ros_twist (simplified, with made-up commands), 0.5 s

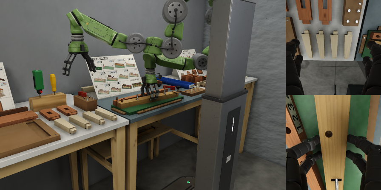R 318 115 46, 1 1 -100, -99 12 0, 48, tips 19 -31 146, 18 33 146, -18 32 146, -18 -31 146. L 411 528 243, 0 0 -100, 0 -100 0, 126, tips 18 74 147, 18 -74 147, -18 -74 147, -18 74 147. Base. Camera -621 1059 436, 70 -66 -27, -68 -73 1

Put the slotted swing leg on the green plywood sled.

right_twist: {linear: {x: 0.001, y: -0.001, z: 0.011}, angular: {x: 0.00, y: 0.00, z: 0.00}}
right_gripper: {position: 0.059}
right_thumb: {thumb_x: 0.000, thumb_y: -0.016, thumb_z: 0.000}
right_index: {index_x: 0.000, index_y: 0.012, index_z: 0.000}
right_middle: {middle_x: 0.000, middle_y: 0.013, middle_z: 0.000}
right_ring: {ring_x: 0.000, ring_y: -0.015, ring_z: 0.000}
left_twist: {linear: {x: 0.000, y: 0.000, z: 0.000}, angular: {x: 0.00, y: 0.00, z: 0.00}}
left_gripper: {position: 0.126}
left_thumb: {thumb_x: 0.000, thumb_y: 0.000, thumb_z: 0.000}
left_index: {index_x: 0.000, index_y: 0.000, index_z: 0.000}
left_middle: {middle_x: 0.000, middle_y: 0.000, middle_z: 0.000}
left_ring: {ring_x: 0.000, ring_y: 0.000, ring_z: 0.000}
cmd_vel: {linear: {x: 0.000, y: 0.000}, angular: {z: 0.000}}
